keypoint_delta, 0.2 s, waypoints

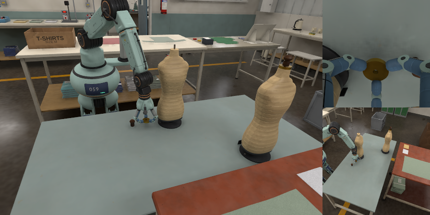R -64 602 908, 5 100 5, -91 2 42, 36, tips 0 -26 132, 22 13 132, -22 13 132. Base. Camera 635, 2 49 87, 100 -3 0

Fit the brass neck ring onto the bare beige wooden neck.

R496453491486501507512500492t500506497i492496496m509495495
